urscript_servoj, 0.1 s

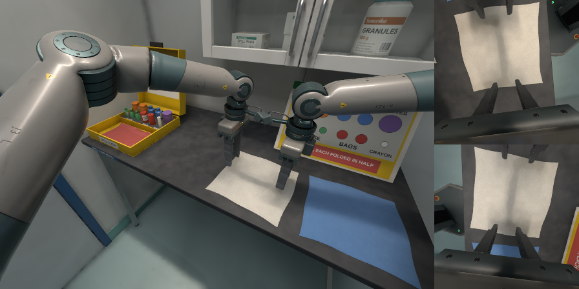R joints 118 45 -115 120 -75 77 14, 515 -227 65, 1 0 -100, 82 -57 0, 51. L joints 112 1 -113 79 -63 74 124, 621 -77 65, 0 0 -100, -82 57 0, 50. Torso joints 537. Base. Head -2 36. Camera 143 -5 478, 81 -3 -59, -4 -100 0
servoj([2.0667, 0.7875, -2.0094, 2.0973, -1.3143, 1.3376, 0.2447]) # right
rq_move(153) # right
servoj([1.9577, 0.0255, -1.9664, 1.3746, -1.1027, 1.2998, 2.1700]) # left
rq_move(156) # left
set_torso([0.537])
set_base([0.000, 0.000, 0.0000])
set_head([-0.0361, 0.6289])

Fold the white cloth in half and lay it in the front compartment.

servoj([2.0168, 0.7936, -2.0319, 2.1115, -1.3781, 1.2997, 0.2623]) # right
servoj([1.9174, 0.0157, -1.9892, 1.3818, -1.1352, 1.2582, 2.1817]) # left
set_base([0.000, 0.000, -0.0004])
